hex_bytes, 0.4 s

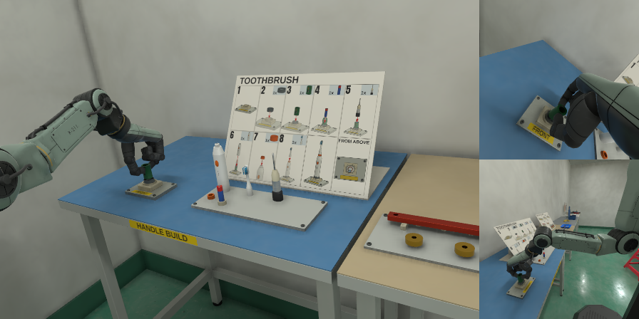R -308 387 1021, 3 100 4, 54 -5 84, 6, tips 22 37 128, 24 71 131, 8 54 76, -14 51 68. Camera 445, -5 35 93, 99 13 0

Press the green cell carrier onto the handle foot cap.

7FE7F7894800800800FFF800800800800800800800800800800800800
